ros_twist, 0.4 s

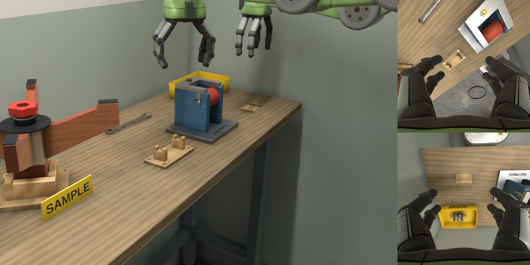R 440 -232 187, 0 0 -100, 1 100 0, 99, tips 19 -58 146, 18 58 147, -18 57 147, -18 -57 147. L 480 89 209, 0 -1 -100, -69 -72 0, 80, tips 18 48 146, 18 -48 146, -18 -48 147, -18 48 147. Base. Camera -32 922 447, 45 -80 -39, -87 -50 3

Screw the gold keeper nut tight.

right_twist: {linear: {x: 0.000, y: 0.000, z: 0.000}, angular: {x: 0.00, y: 0.00, z: 0.00}}
right_gripper: {position: 0.099}
right_thumb: {thumb_x: 0.000, thumb_y: 0.000, thumb_z: 0.000}
right_index: {index_x: 0.000, index_y: 0.000, index_z: 0.000}
right_middle: {middle_x: 0.000, middle_y: 0.000, middle_z: 0.000}
right_ring: {ring_x: 0.000, ring_y: 0.000, ring_z: 0.000}
left_twist: {linear: {x: -0.007, y: 0.020, z: 0.006}, angular: {x: 0.00, y: 0.00, z: 0.00}}
left_gripper: {position: 0.080}
left_thumb: {thumb_x: 0.000, thumb_y: 0.000, thumb_z: 0.000}
left_index: {index_x: 0.000, index_y: 0.000, index_z: 0.000}
left_middle: {middle_x: 0.000, middle_y: 0.000, middle_z: 0.000}
left_ring: {ring_x: 0.000, ring_y: 0.000, ring_z: 0.000}
cmd_vel: {linear: {x: 0.000, y: 0.000}, angular: {z: 0.000}}
